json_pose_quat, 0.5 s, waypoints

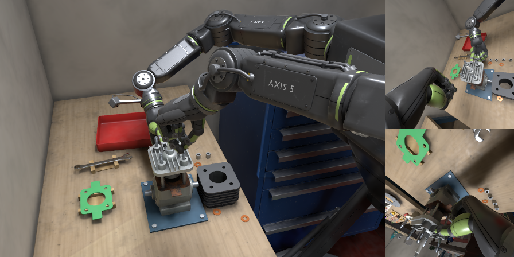R 451 -252 131, -11 99 2, -1 2 -100, 8, tips 35 15 126, 19 33 77, 6 44 74, -10 40 66, -22 39 59. L 477 -77 281, 0 0 -100, -60 80 0, 0, tips 15 -44 119, 25 -49 125, 4 -47 124, -10 -43 56, -22 -42 50. Base. Camera 667 439 706, -31 -76 -57, -93 38 0
{"right": {"position": [0.451, -0.252, 0.131], "rotation": [0.712, -0.700, -0.034, 0.042], "gripper": 0.008, "thumb": [0.035, 0.015, 0.126], "index": [0.019, 0.033, 0.077], "middle": [0.006, 0.044, 0.074], "ring": [-0.010, 0.040, 0.066], "little": [-0.022, 0.039, 0.059]}, "left": {"position": [0.477, -0.077, 0.281], "rotation": [0.001, -0.315, 0.949, 0.002], "gripper": 0.000, "thumb": [0.015, -0.044, 0.119], "index": [0.025, -0.049, 0.125], "middle": [0.004, -0.047, 0.124], "ring": [-0.010, -0.043, 0.056], "little": [-0.022, -0.042, 0.050]}, "base": [0.000, 0.000, 0.000]}

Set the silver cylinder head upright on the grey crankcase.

{"right": {"position": [0.452, -0.256, 0.131], "rotation": [0.711, -0.694, 0.085, -0.073], "gripper": 0.007, "thumb": [0.038, 0.017, 0.126], "index": [0.019, 0.033, 0.076], "middle": [0.006, 0.044, 0.075], "little": [-0.021, 0.039, 0.059]}, "left": {"rotation": [0.002, -0.309, 0.951, 0.000], "thumb": [0.018, -0.064, 0.109], "index": [0.021, -0.037, 0.119], "middle": [0.004, -0.037, 0.117], "ring": [-0.010, -0.041, 0.059], "little": [-0.021, -0.040, 0.054]}}
